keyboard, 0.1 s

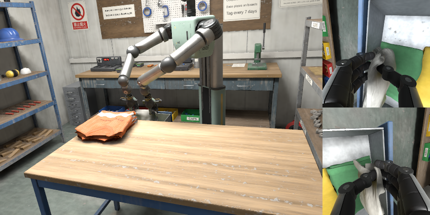R -272 677 1882, 9 91 40, 32 -41 86, 3, tips 0 -7 143, 23 5 144, 0 15 148, -23 9 146. L -113 678 1820, 17 91 38, -26 41 -87, 8, tips 0 9 142, 23 -11 146, 0 -17 147, -23 -12 145. Base. Camera 1449, -3 33 94, 100 8 0

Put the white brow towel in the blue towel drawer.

R> a1 f4 s3 x3 L> a1 f4 s3 x8
